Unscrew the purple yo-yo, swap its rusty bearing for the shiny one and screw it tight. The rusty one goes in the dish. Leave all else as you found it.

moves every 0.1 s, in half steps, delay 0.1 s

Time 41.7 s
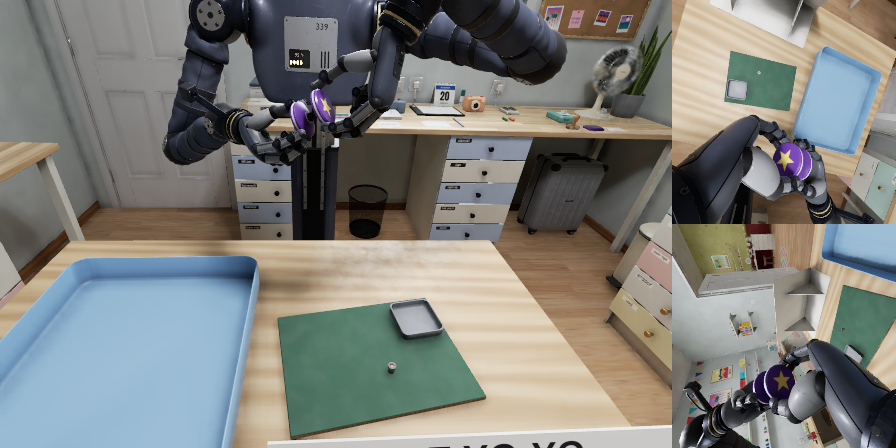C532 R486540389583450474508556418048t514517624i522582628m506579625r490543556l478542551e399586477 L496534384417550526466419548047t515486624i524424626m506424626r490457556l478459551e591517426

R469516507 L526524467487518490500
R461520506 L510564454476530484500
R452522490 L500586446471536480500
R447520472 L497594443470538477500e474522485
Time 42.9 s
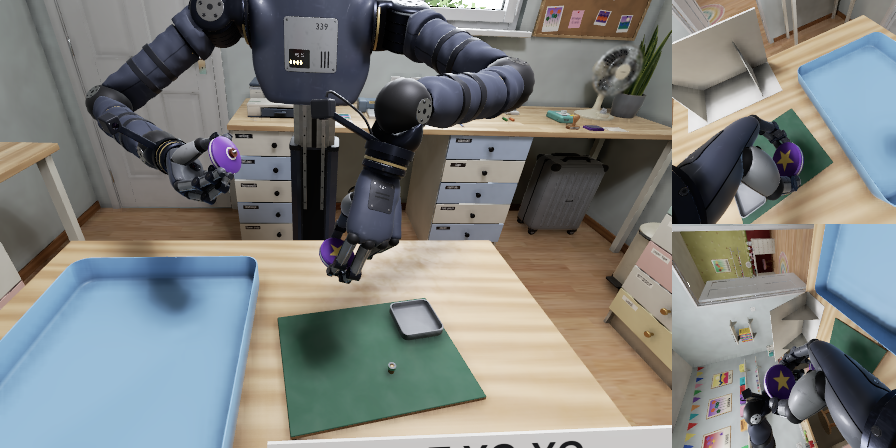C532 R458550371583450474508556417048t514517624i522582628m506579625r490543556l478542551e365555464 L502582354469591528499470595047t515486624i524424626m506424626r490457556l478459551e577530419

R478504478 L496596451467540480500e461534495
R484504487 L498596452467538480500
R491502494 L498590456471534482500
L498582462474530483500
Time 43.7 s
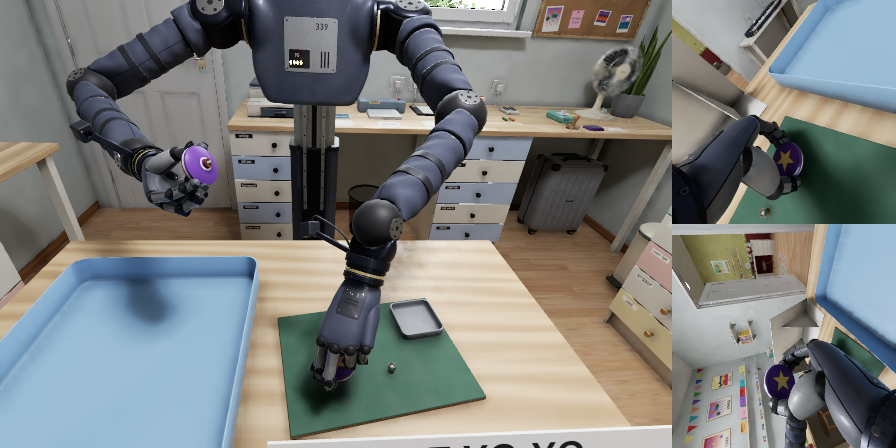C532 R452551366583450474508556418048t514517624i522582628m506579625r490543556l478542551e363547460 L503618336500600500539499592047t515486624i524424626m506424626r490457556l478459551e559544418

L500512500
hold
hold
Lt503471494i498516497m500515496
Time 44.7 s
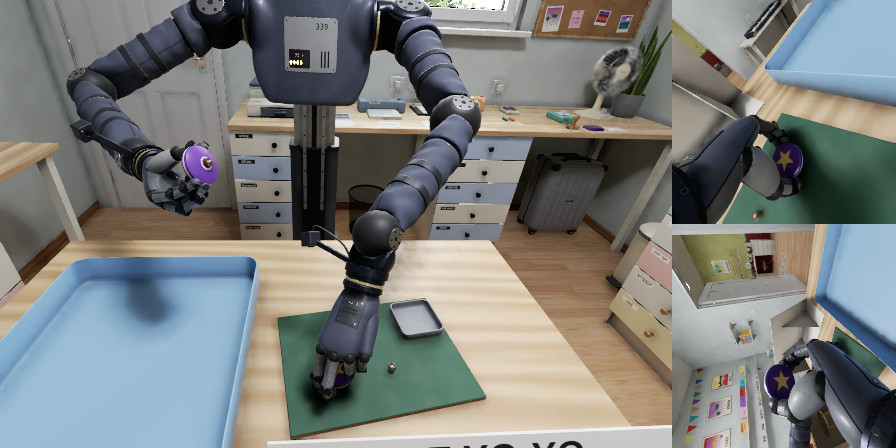C532 R452551366583450474508556418048t514517624i522582628m506579625r490543556l478542551e363547460 L503622336500600500539500592053t515490624i524422626m506421625r490457556l478459551e558546419

Lt500505500i500492500m500493500r500501503l500501503
Lt500502500r500502507l501502506
Lr500501504l500501504
L500496500t500498500l500500503
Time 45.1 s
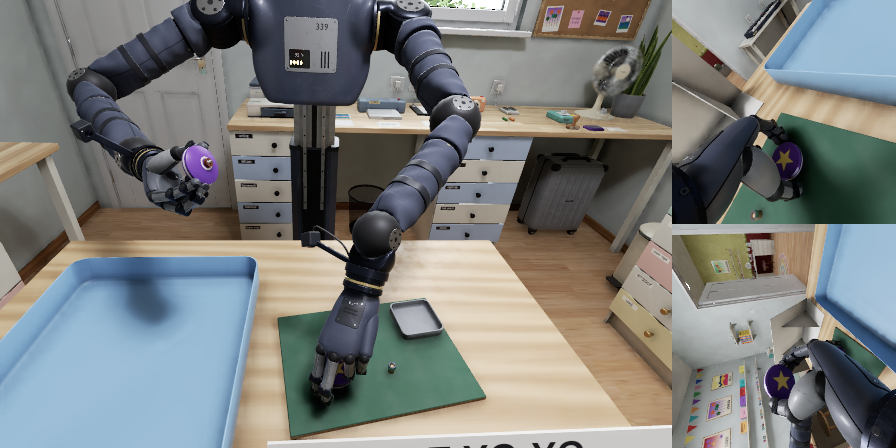C532 R452551366583450474508556418048t514517624i522582628m506579625r490543556l478542551e363547460 L503622336500600500539500592067t515495624i524413626m506413626r490459560l478460554e558546419

L500478500r500500502l500500502
L501458498r500500502
L501454498r500500502e518472492
L500462500r500500502l500500501
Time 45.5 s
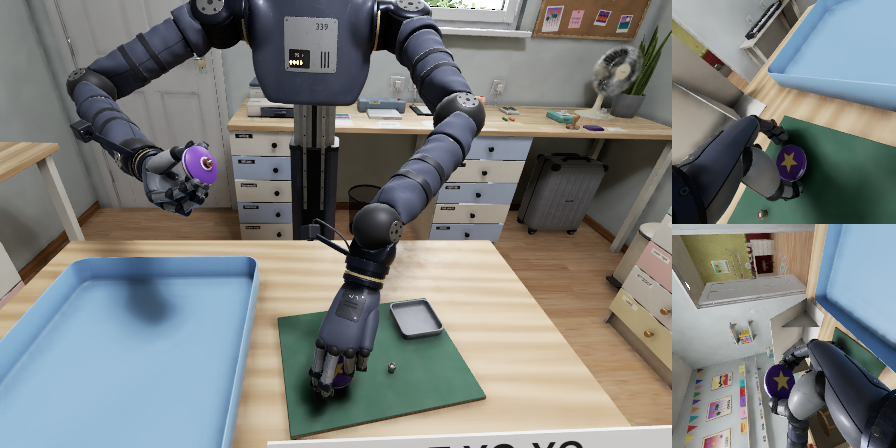C532 R452551366583450474508556418048t514517624i522582628m506579625r490543556l478542551e363547460 L503617336500600500539500592066t515494624i524413626m506413626r490460564l478460558e560544418

L501478503r500500502
hold
L500500500l501500501
hold
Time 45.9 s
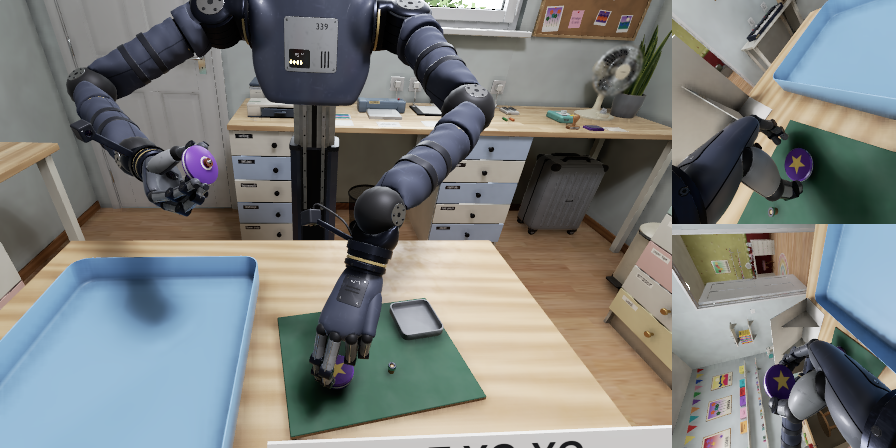C532 R452551366583450474508556418048t514517624i522582628m506579625r490543556l478542551e363547460 L503612336500600500539500592066t515494624i524413626m506413626r490460566l478460559e562541418

hold
Lt500502500i499497500m500505498
Lt500507500i497491500m499522490
Lt500514500i494486499m499536472
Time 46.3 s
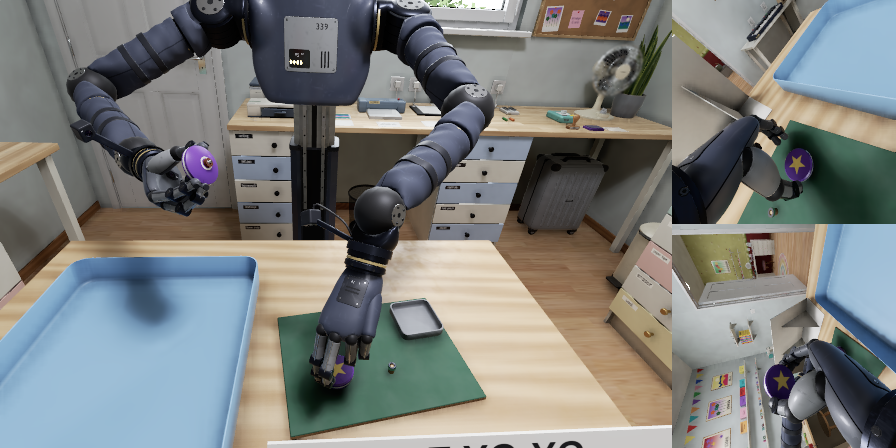C532 R452551366583450474508556418048t514517624i522582628m506579625r490543556l478542551e363547460 L503612336500600500539500592066t515494625i523411626m506416624r490460566l479460560e562541417

Lt501516499i494485498m500536460
Li495490498m501521461
Lt500505499
Lt500502499m500501491
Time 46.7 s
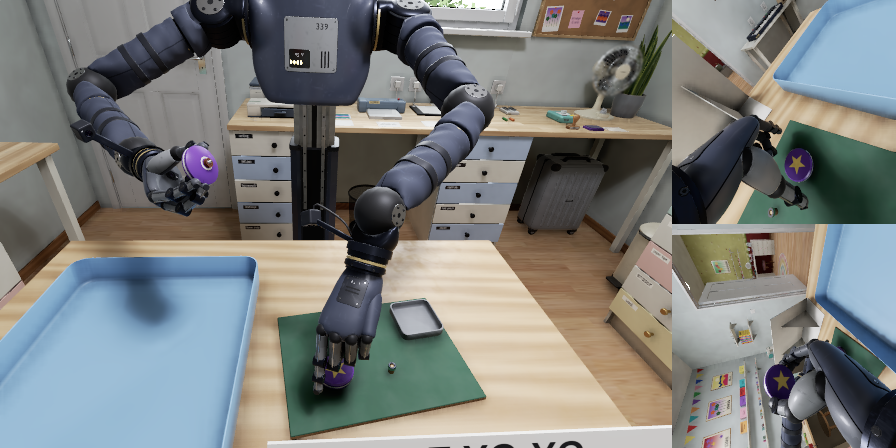C532 R452551366583450474508556418048t514517624i522582628m506579625r490543556l478542551e363547460 L503612336500600500539500592070t516511624i516394624m506456580r490460566l479460560e562541417

Rt503533490 Lm500500497
L499496502t500495501i500504501
L491482505501500507500t499487502i499511502
L485464511505502515500t499485501i499512501
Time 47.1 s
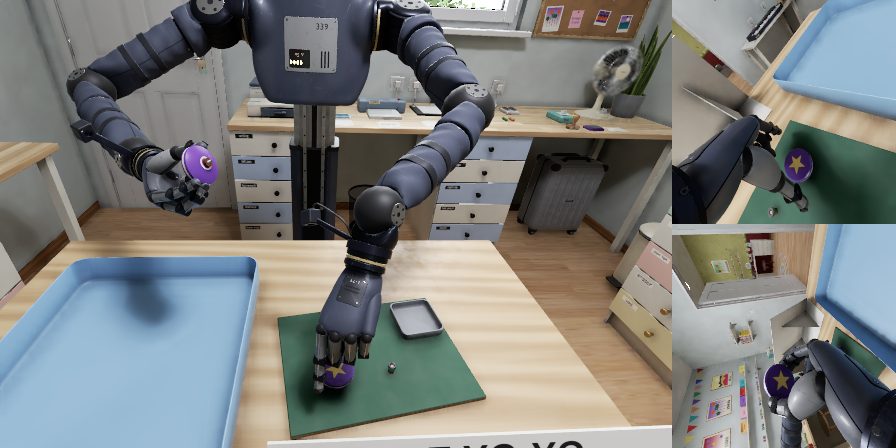C532 R452551366583450474508556418048t516517624i522582628m506579625r490543556l478542551e363547460 L503611336499600500539500592068t515510623i516398625m506456575r490460566l479460560e562541418

L475442520507504525500t500489501i500508500
L466426525507504531500
L461416527507504535500i500507490
L460414529510506539500t500501497i500509486
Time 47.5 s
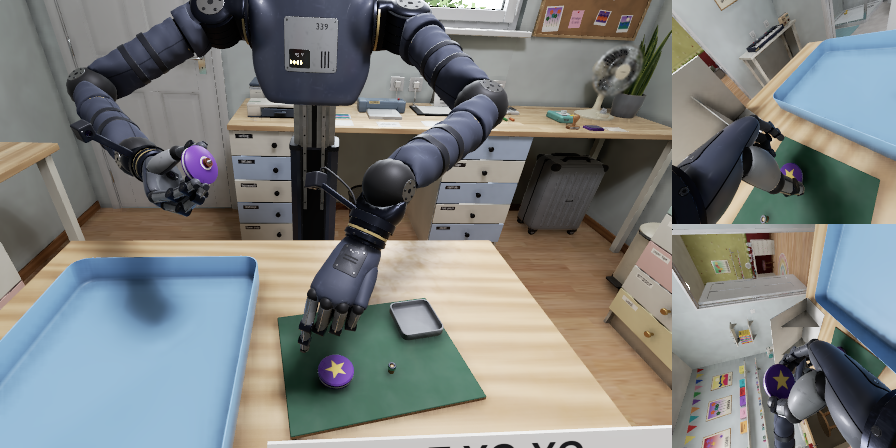C532 R452551366583450474508556418048t516517624i522582628m506579625r490543556l478542551e363547460 L495597341480598505541504591047t515495626i515410626m506456574r490460566l479460560e568539419

Rt500533490i500496500 L458414529510506539500t500497494i501510483e527490509
L458414529510504539500t500491487i501509490e521492506
L458412530510504539500t500489483i501511495e517498507
L458416530510506539500t500490487i501510499
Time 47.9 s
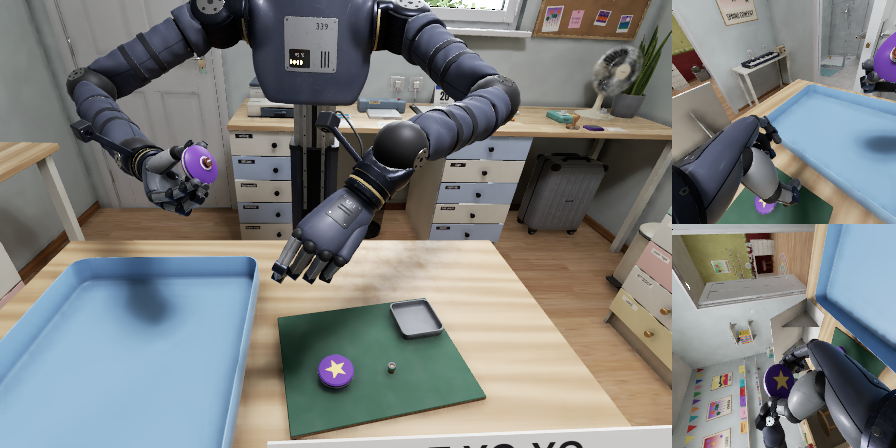C532 R452551366583450474508556418048t516517624i522582628m506579625r490543556l478542551e363547460 L485578347452587513542510590034t516489617i516424608m506456574r490460566l479460560e574537420

L458416530509506538500t501490493i501506500
L458416529509506538500t502490498i501505500
L458416530510506539500t501494499i500502499
L456420530510504539500t500495498i501508496m500500498r500500498l500500498
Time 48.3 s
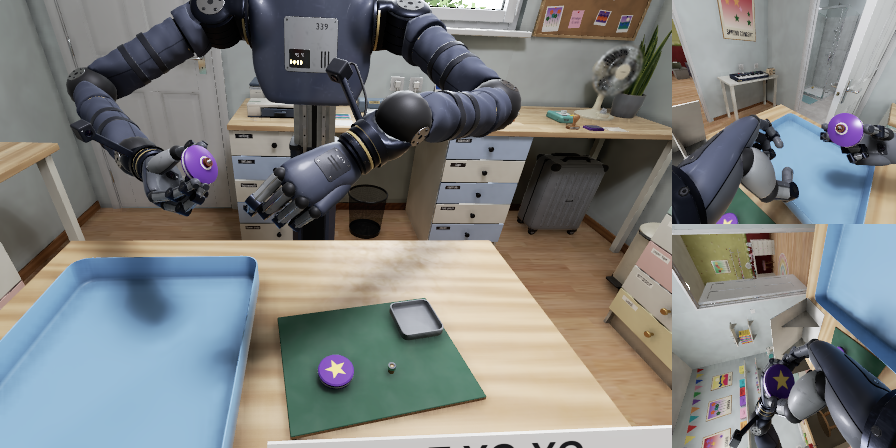C532 R452551366583450474508556418048t516517624i522582628m506579625r490543556l478542551e363547460 L475558354430569521543517589017t517477607i517433608m506456574r490460566l479460560e576539422

Rt499533490 L452436528508504533500t499500500i500501500m501500500r500501500l500501500
L451456526505504526500t500498500r500500501e482512497
L458486520503502514500t501500500i500500501m500500501r500500501l500500501
L469506513t501493498i501507497m500500498r500499498l500499498
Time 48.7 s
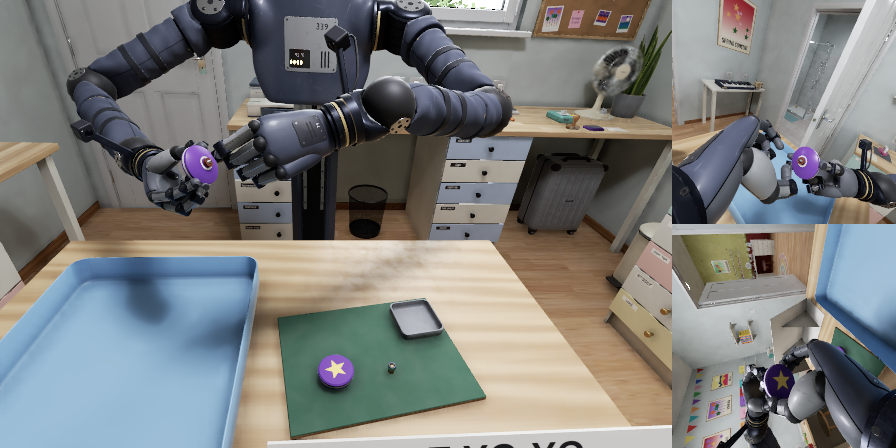C532 R452551366583450474508556418048t515517624i522582628m506579625r490543556l478542551e363547460 L464545360418551526541521589013t517474606i518435608m507456574r490460566l479461559e573542422

L483510506t501499500i500499500m499500500r499500500l500499500
Lm500500501l500500501
Lt500502501r500500501
hold
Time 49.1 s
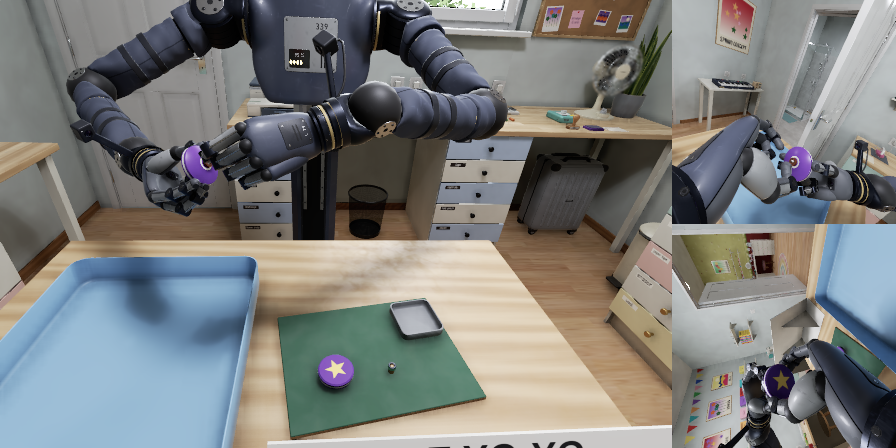C532 R452551366583450474508556418048t515517624i522582628m506579625r490543556l478542551e363547460 L461546362417550526541521589011t518472606i518435607m506457574r490460566l478461560e570543421

hold
L490508503
L481516505
L478516506
L483512506
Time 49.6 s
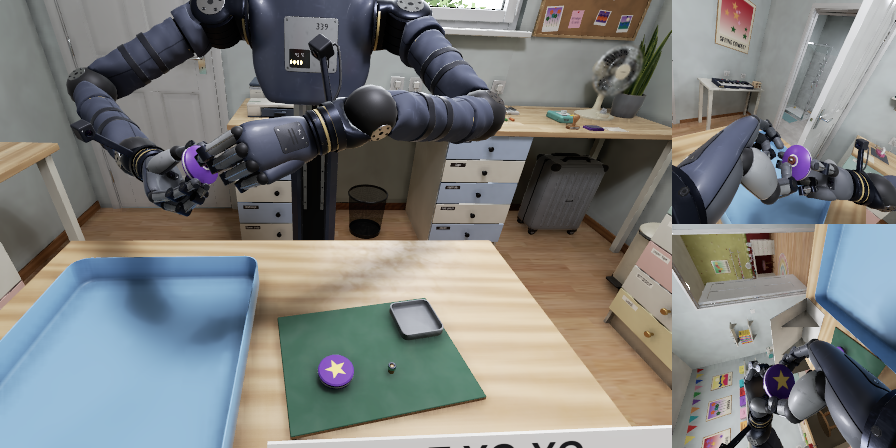C532 R452551366583450474508556418048t515517624i522582628m506579625r490543556l478542551e363547460 L459548362417550526541521589012t518472606i518434607m506457574r490460566l478461560e569544421

L487508506
L490506504
L492504503
hold
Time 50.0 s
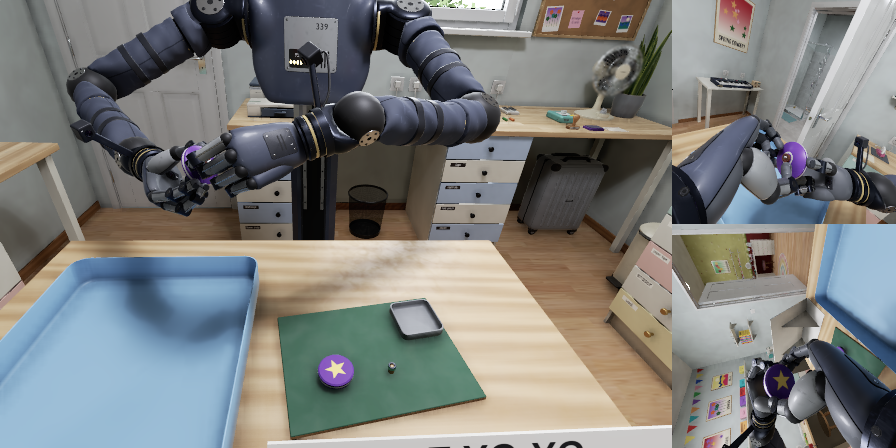C532 R452551366583450474508556418048t515517624i522582628m506579625r490543556l478542551e363547460 L455550363417550526541521589012t518472606i518434607m506457574r490460566l478461560e567545421

hold
hold
Lt500495500i500505500
hold
hold
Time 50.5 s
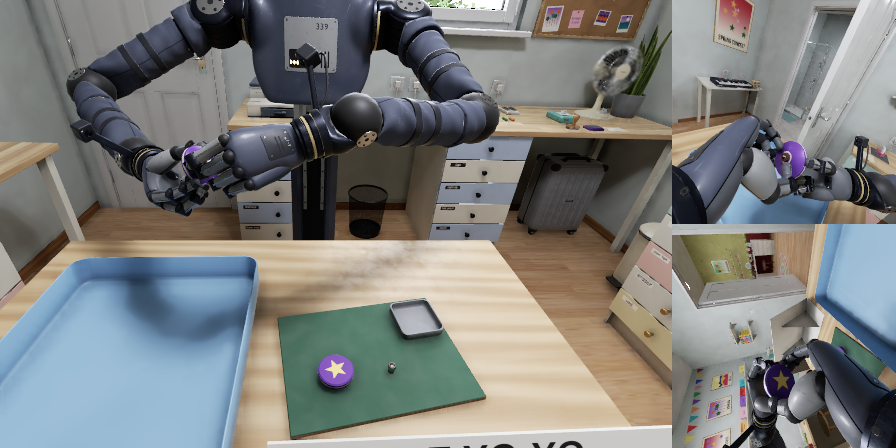C532 R452551366583450474508556418048t515517624i522582628m506579625r490543556l478542551e363547460 L455551363417550526541521589011t518472606i518435608m506457574r490460566l478461560e567545421

Li501505500
Lt500499500
Lt500504500i501505500
Li500505500
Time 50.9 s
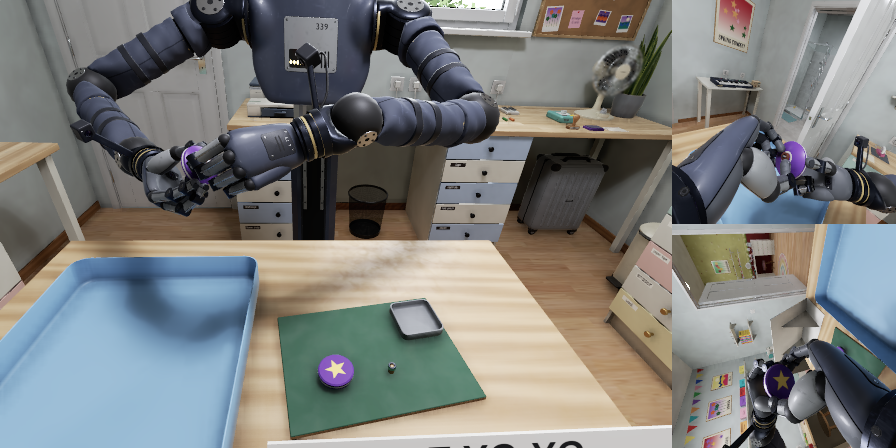C532 R452551366583450474508556418048t515517624i522582628m506579625r490543556l478542551e363547460 L455550363417550526541521589004t518468606i518441608m506457574r490460566l478461560e567545421

Lt500503500i500505500
Li500505500
Lt500498500i500501500
Lt500496499i500502498m500500498r500500498l500500498
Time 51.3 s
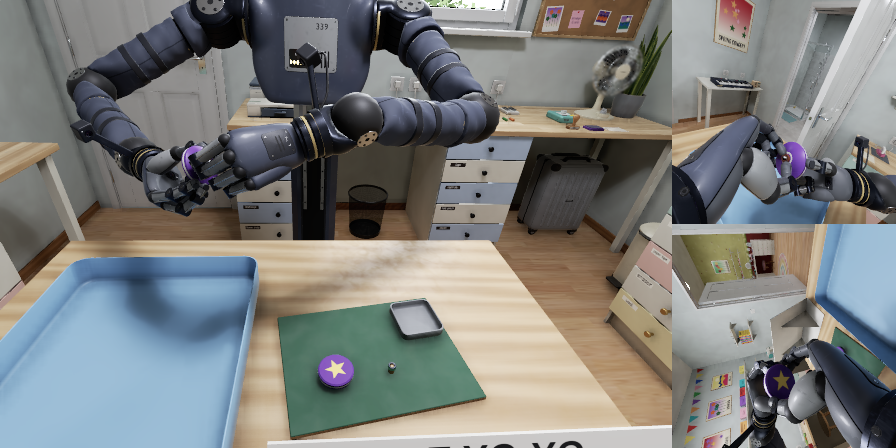C532 R452551366583450474508556418048t515517624i522582628m506579625r490543556l478542551e363547460 L455550363417550526541521589005t517471606i519446608m506457574r490460566l478461560e567545421

Lt501494498i501503497m500500497r500500497l501500497
Li501504497m500500497
Lt500495498i501507497m500500497r500500497l501499497
L504498500m500500497r500500497
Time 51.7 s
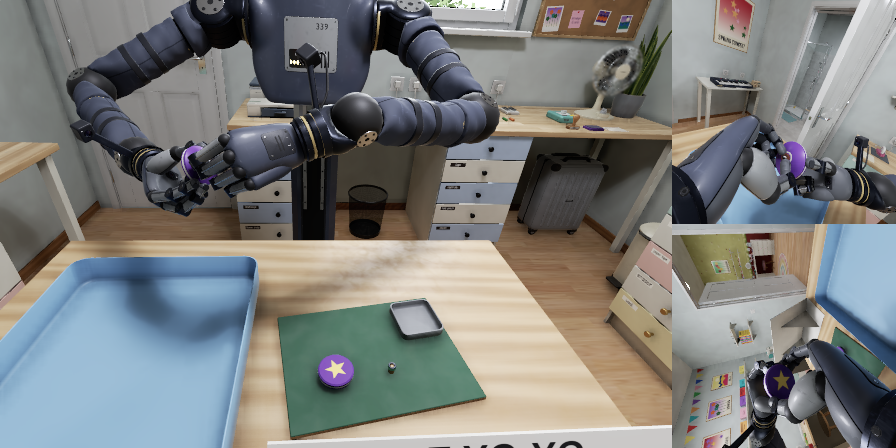C532 R452551366583450474508556418048t515517624i522582628m506579625r490543556l478542551e363547460 L455550363417550526541521589001t518467606i519445608m506456572r490460564l479461557e567545421

L512492496m500500497l500500498
L522486494m500500497r500500497l500500498
L532482489
L551496490498500495500m500500497r500499497l500499498
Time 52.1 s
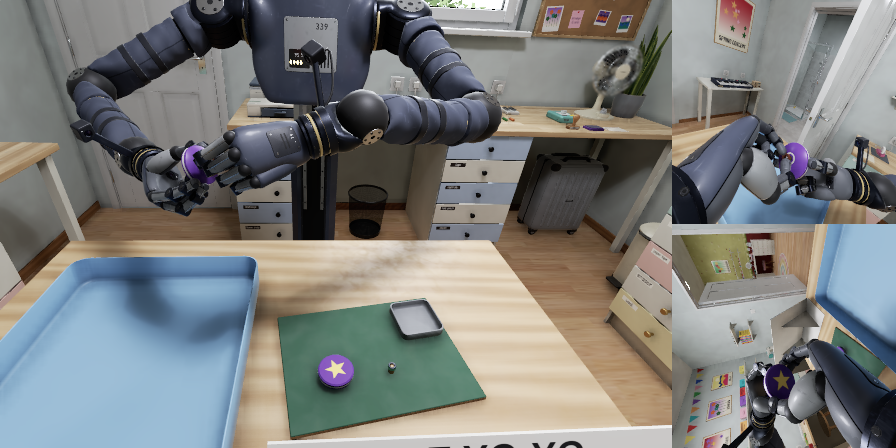C532 R452551366583450474508556418048t515517624i522582628m506579625r490543556l478542551e363547460 L457549362417550526541521589001t518467607i519445609m507456568r490460560l479460555e569544421

L571526496494500483500
L584552501491500473500m500500497r500499498l500499498e557482519
L589564503489502468500
L589566503488502465500
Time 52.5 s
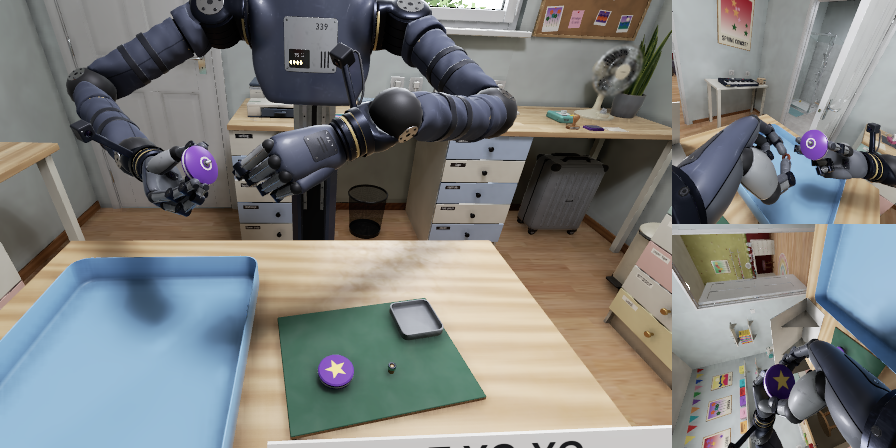C532 R452551366583450474508556418048t515517624i522582628m506579625r490543556l478542551e363547460 L472554361424561524543520588001t518467607i519445609m507456565r490459558l478459552e578542425

L587568503488500465500m500499499r499499499l500499499
L589570503490500466500
L588570505490502466500
L589570503490502466500
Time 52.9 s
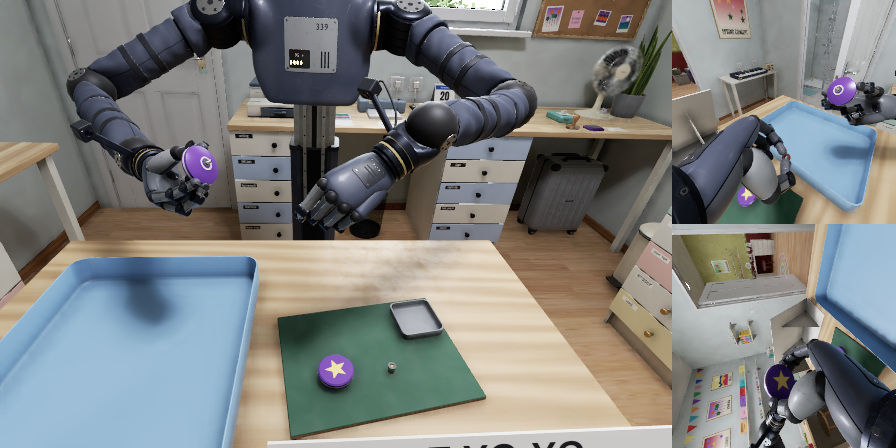C532 R452551366583450474508556418048t515517624i522582628m506579625r490543556l478542551e363547460 L493570362443580518548515586001t518467607i519445609m507456563r490458556l478458551e589540431

L587570503490500466500e533486524
L587570505488500465500
L587570505488500465500
L587572505490500466500
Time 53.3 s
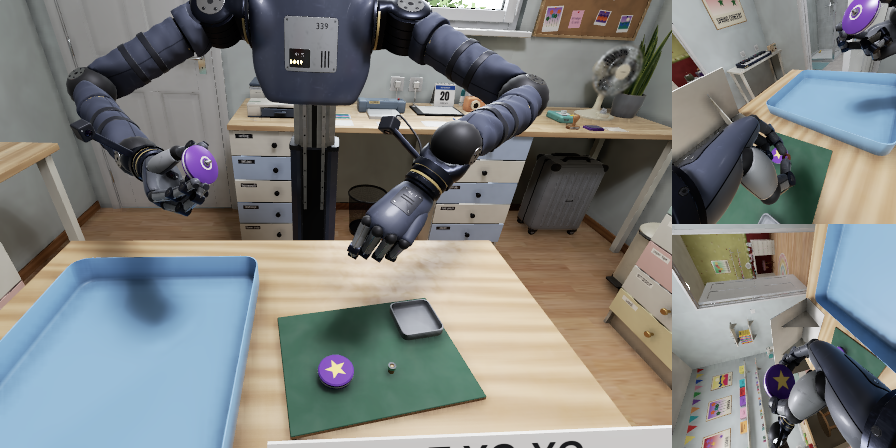C532 R452551366583450474508556418048t515517624i522582628m506579625r490543556l478542551e363547460 L513587362466593511552509585001t518467607i519445609m507455563r490458556l478458551e597538436

L587572503490500466500
L583572503489502468500
L571574505490502472500
L551568503493500480500
